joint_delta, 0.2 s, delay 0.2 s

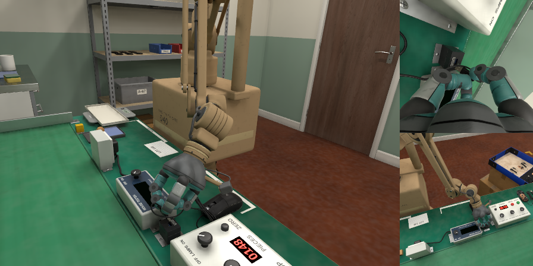R joints -60 64 163 -35 58 74, 444 503 70, 68 21 -70, 73 -15 67, 4, tips 0 -3 103, 15 9 114, -15 9 114. Torso joints 141. Camera 660 924 431, -53 -76 -37, -83 56 3

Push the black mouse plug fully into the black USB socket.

R497505490501503501496t500501499i487493487m513492487
